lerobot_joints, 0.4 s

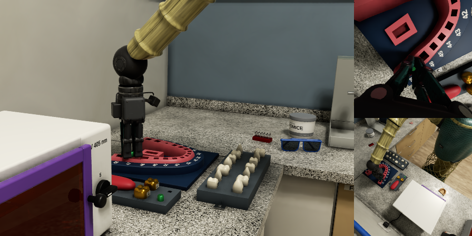R joints 126 -9 7 77 -2 -49 129, 877 -56 60, -1 -1 -100, -90 44 0, 8. Torso joints 666. Base. Camera 117 578 380, 67 -71 -23, -72 -69 2
{"j1.pos": 125.9, "j2.pos": -9.1, "j3.pos": 7.5, "j4.pos": 77.4, "j5.pos": -1.6, "j6.pos": -48.7, "j7.pos": 128.6, "grip.pos": 7, "t1.pos": 666.1, "forward.pos": 0.0, "left.pos": 0.0, "turn_left.pos": 0.0}

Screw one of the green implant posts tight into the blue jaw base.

{"j1.pos": 125.8, "j2.pos": -8.9, "j3.pos": 7.6, "j4.pos": 77.6, "j5.pos": -1.8, "j6.pos": -48.3, "j7.pos": 128.0, "grip.pos": 5, "t1.pos": 666.0, "forward.pos": 0.0, "left.pos": 0.0, "turn_left.pos": 0.0}
